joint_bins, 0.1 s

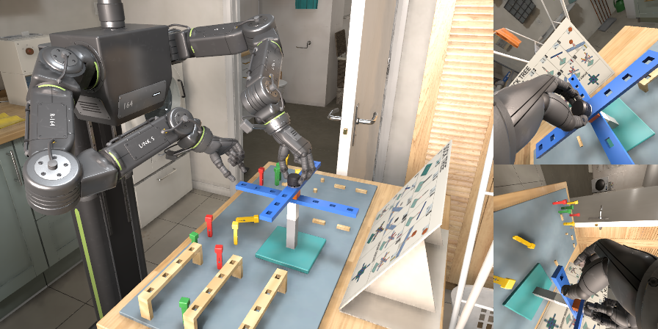R joints 51 46 -75 134 28 -56 -12, 432 -34 1036, 65 -2 -76, 3 100 0, 28, tips 12 11 104, 13 67 105, 6 37 62, -8 34 55, -18 33 50. L joints 101 9 -114 85 63 -61 86, 586 -38 1061, 0 1 -100, -100 5 0, 25, tips 13 -21 104, 20 -58 106, 6 -58 105, -8 -34 52, -17 -33 47. Torso joints 833. Base. Camera 860 -811 1476, -41 80 -43, 89 45 -2

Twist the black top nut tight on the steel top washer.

128 128 128 128 128 128 128 87 128 128 128 128 128 128 128 128 128 128 128 128 128 128 128 124 134 132 123 152 147 68 31 128 128 128 128 128 128 128 128 128 128 128 128 128 129 127 128 128 128 128
